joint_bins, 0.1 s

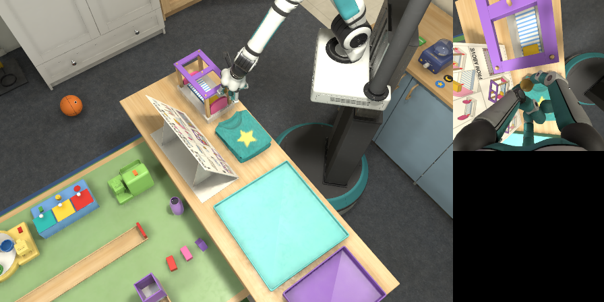R joints -28 22 128 -49 22 -88, 508 159 218, 35 -13 -93, -87 31 -38, 39, tips 0 28 100, 17 -5 147, 16 22 108, -16 22 108, -16 -4 147. Torso joints 801. Base. Camera 279 1146 1518, 11 -47 -87, -98 -18 -3

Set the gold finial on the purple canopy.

137 131 120 133 130 119 62 128 128 128 128 128 128 128 128 128 128 128 128 128 128 128 128 128 128 128
